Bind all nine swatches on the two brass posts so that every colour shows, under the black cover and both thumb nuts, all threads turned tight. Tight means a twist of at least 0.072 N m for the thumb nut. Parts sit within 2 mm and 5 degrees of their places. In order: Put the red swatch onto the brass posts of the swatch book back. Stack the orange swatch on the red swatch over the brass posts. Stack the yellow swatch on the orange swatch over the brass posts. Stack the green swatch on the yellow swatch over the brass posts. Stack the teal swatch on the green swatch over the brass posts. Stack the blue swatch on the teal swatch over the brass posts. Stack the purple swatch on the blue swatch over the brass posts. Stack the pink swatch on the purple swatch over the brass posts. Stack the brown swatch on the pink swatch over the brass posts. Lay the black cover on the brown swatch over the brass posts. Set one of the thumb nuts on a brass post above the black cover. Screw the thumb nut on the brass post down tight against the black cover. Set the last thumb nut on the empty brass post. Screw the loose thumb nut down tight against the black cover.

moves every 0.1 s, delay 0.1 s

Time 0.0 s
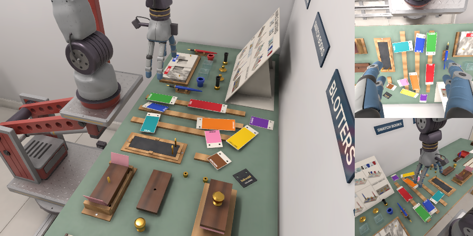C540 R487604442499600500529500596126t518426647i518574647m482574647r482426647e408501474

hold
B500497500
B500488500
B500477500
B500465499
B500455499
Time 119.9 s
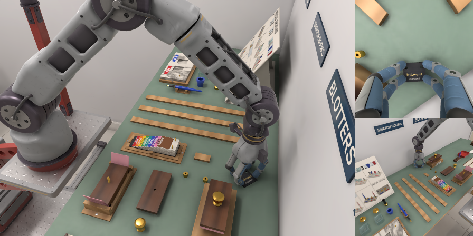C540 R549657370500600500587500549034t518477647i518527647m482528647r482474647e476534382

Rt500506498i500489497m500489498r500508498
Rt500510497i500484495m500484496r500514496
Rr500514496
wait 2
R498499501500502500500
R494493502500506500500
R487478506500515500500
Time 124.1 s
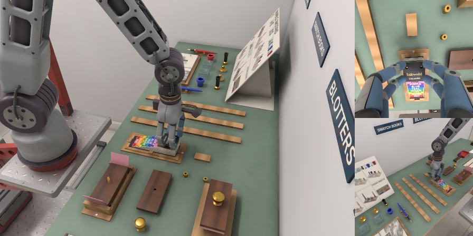C540 R496645396500600500467500406034t518476646i518527647m482528647r482474647e436507395

R500505500
R500505501
R500504500
R500502499
R500501499
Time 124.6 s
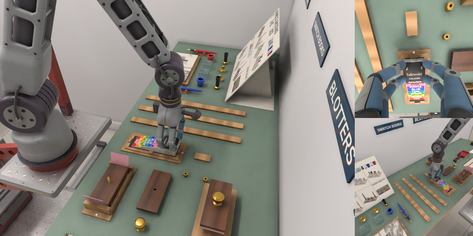C540 R496647396500600500467500406034t518476646i518527647m482527647r482474647e439508395

R500501501
R500501501
R500501500
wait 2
Rm500485496
Rt500507498i500489497m500489497r500510497
Rt500500499i500497498m500496499r500502499
Rt500495500i500502500m500501500r500497500
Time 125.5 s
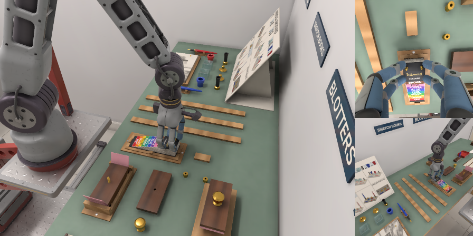C540 R496648396500600500467500406034t518476647i518527647m482527647r482474647e439508395

Rt500494500i500503500m500502500r500497500
Ri500504500m500503500r500497500
Rt500498500i500502500m500502500
hold
hold
R502496498500502501500
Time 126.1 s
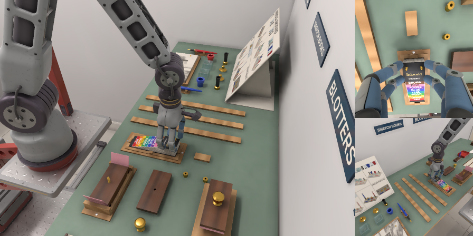C540 R496648396500600500467500406043t518471646i518529647m482529646r482471646e439508395

R506491493500506501500
R515485484501515501500
R525482474501525502500
R535494464502534503500
R539509459502539503500
